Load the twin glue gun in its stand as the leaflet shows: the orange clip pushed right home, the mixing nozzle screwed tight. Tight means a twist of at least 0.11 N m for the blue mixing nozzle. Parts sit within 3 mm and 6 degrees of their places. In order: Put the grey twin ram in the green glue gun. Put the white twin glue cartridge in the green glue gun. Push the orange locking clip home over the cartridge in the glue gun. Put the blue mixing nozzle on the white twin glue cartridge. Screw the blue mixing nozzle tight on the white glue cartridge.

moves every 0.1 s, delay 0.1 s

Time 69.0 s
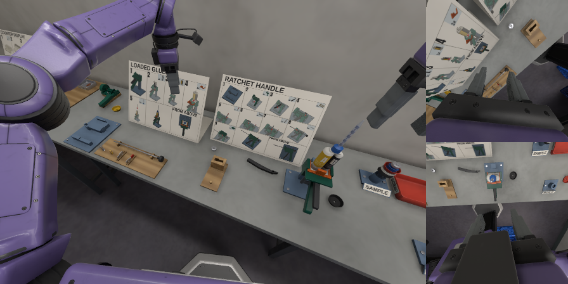C549 R584550305498600499596502474060e626537247 L472575378498600500515500401045e431535304

done
